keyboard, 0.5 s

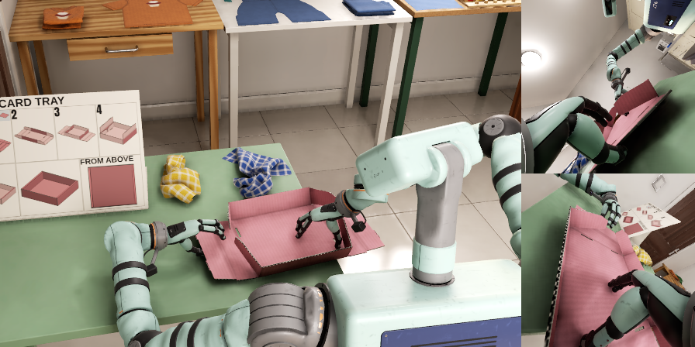R 166 959 1107, -2 100 1, -93 -3 37, 81, tips 13 -7 103, 18 89 104, 3 89 105. L -85 938 1059, 66 71 24, -67 71 -23, 44, tips 13 -11 104, 18 -68 105, 3 -68 105. Base. Camera 972, 2 57 82, 100 -3 0

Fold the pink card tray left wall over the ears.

R> middle 0 1 -1 L> d8 r17 w3 x1 thumb -1 0 1
